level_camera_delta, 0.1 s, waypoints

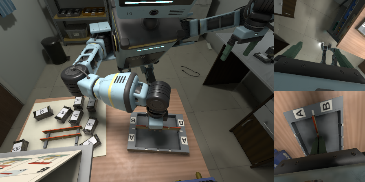R 65 531 261, 0 100 0, 6 0 100, 2. L 431 347 507, 0 100 0, -96 0 -29, 110. Base. Camera 595, 0 76 65, 100 0 0

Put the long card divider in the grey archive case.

R500521500500500499498 L500500500 B500501500
